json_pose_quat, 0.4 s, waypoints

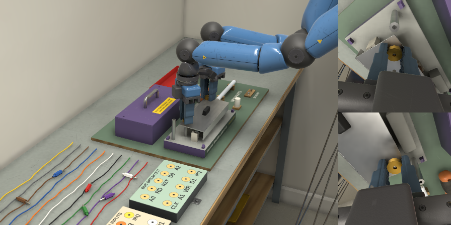R 497 -202 110, 0 0 -100, 69 -72 0, 23. L 591 -36 110, -1 0 -100, 27 -96 0, 23. Base. Camera 788 1435 873, -9 -89 -45, -100 8 2
{"right": {"position": [0.497, -0.202, 0.110], "rotation": [0.001, -0.928, -0.372, 0.000], "gripper": 0.023}, "left": {"position": [0.591, -0.036, 0.110], "rotation": [0.001, 0.991, 0.137, -0.005], "gripper": 0.023}, "base": [0.000, 0.000, 0.000]}

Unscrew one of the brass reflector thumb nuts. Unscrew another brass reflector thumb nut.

{"right": {"rotation": [0.001, -0.660, -0.751, 0.000], "gripper": 0.000}, "left": {"position": [0.591, -0.036, 0.111], "rotation": [-0.002, 0.825, 0.565, -0.004], "gripper": 0.000}}
